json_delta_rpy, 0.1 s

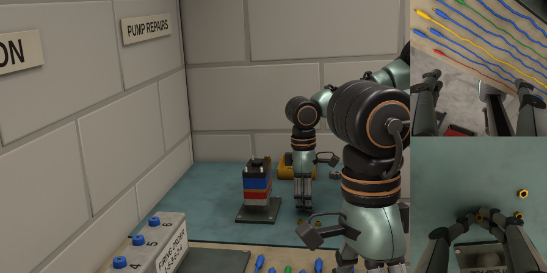R 376 -397 19, -1 0 -100, 49 87 -1, 6, tips 0 -14 145, 12 9 147, -12 7 146. L 545 237 162, 0 0 -100, 0 -100 0, 126, tips 0 75 145, 12 -74 147, -12 -74 147. Base. Camera 789 687 521, -15 -95 -26, -98 18 -8

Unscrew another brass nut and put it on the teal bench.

{"right": {"position": {"x": 0.7, "y": -0.3, "z": 8.6}, "rotation": {"roll": 0.0, "pitch": 0.0, "yaw": -1.7}, "grip": 0.14, "thumb": {"thumb_x": 0.0, "thumb_y": -1.5, "thumb_z": 0.0}, "index": {"index_x": 0.0, "index_y": 2.5, "index_z": -0.1}, "middle": {"middle_x": 0.0, "middle_y": 2.8, "middle_z": -0.1}}}
